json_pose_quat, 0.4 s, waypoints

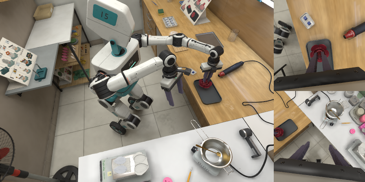R 514 -117 279, 26 -4 -96, -14 -99 0, 86. L 612 258 75, 0 0 -100, 78 62 0, 17. Base. Camera 639 -584 990, -39 46 -80, 85 51 -12
{"right": {"position": [0.514, -0.117, 0.279], "rotation": [0.009, 0.989, -0.068, 0.134], "gripper": 0.086}, "left": {"position": [0.612, 0.258, 0.075], "rotation": [0.002, 0.434, 0.901, 0.000], "gripper": 0.017}, "base": [0.000, 0.000, 0.000]}

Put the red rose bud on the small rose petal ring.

{"right": {"position": [0.515, -0.116, 0.279]}, "left": {"position": [0.613, 0.258, 0.080], "rotation": [0.001, 0.433, 0.901, 0.001], "gripper": 0.000}}
